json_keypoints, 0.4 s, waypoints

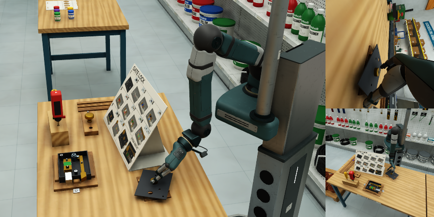R 177 458 37, 55 36 -76, -43 90 12, 66, tips 15 -9 124, 15 101 125, 6 44 74. Base. Camera -753 1470 1080, 59 -65 -48, -73 -69 3
{"arm": {"points": [110.8, 414.9, 127.3, 194.9, 419.5, 31.7, 158.3, 496.5, 41.6], "thumb": [14.7, -8.7, 124.1], "index": [15.3, 100.7, 125.4], "middle": [6.3, 43.6, 74.5]}, "base": [0.0, 0.0, 0.000]}

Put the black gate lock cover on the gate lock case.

{"arm": {"points": [110.9, 414.8, 117.0, 195.2, 420.0, 21.5, 158.2, 496.6, 31.5], "thumb": [14.7, -8.7, 124.3], "index": [15.3, 102.7, 125.2], "middle": [6.3, 43.6, 74.6]}}
